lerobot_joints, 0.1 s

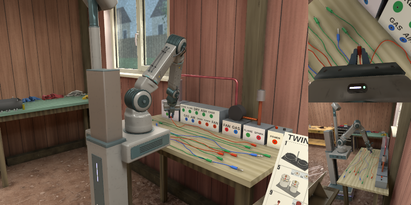R joints 15 38 32 125 14 -3 -53, 532 167 89, 35 36 -87, 72 -69 0, 12. Torso joints 568. Base. Camera -765 -890 522, 71 67 -19, 68 -73 -2
{"j1.pos": 14.6, "j2.pos": 38.0, "j3.pos": 31.9, "j4.pos": 125.0, "j5.pos": 14.1, "j6.pos": -2.9, "j7.pos": -52.9, "grip.pos": 11, "t1.pos": 567.9, "forward.pos": 0.0, "left.pos": 0.0, "turn_left.pos": 0.0}

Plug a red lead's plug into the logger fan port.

{"j1.pos": 19.8, "j2.pos": 36.2, "j3.pos": 31.8, "j4.pos": 129.3, "j5.pos": 15.7, "j6.pos": -7.1, "j7.pos": -49.9, "grip.pos": 8, "t1.pos": 567.9, "forward.pos": 0.0, "left.pos": 0.0, "turn_left.pos": 0.0}
